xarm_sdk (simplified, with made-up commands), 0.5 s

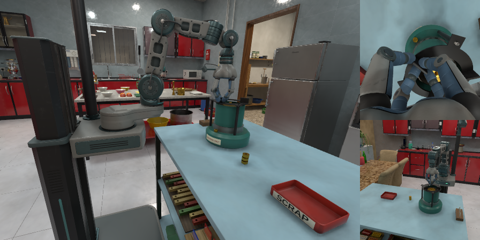R 545 -57 238, 0 0 -100, 96 27 0, 33, tips 0 -26 155, 9 0 157, 0 26 156, -8 0 157. Base. Camera 72 -758 374, 33 90 -29, 94 -34 2
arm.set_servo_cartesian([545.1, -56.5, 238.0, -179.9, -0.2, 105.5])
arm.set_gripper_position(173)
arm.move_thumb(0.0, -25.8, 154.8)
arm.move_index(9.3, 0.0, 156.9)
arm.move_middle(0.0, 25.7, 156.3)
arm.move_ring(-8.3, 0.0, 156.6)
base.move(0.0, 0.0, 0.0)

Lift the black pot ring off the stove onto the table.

arm.set_servo_cartesian([555.6, -67.9, 307.5, -179.8, -0.2, 105.5])
arm.set_gripper_position(94)
arm.move_thumb(0.0, 6.1, 134.6)
arm.move_index(-37.9, 0.0, 108.3)
arm.move_middle(0.0, -23.5, 116.4)
arm.move_ring(36.7, 0.0, 109.6)
base.move(0.1, 0.0, 0.0)
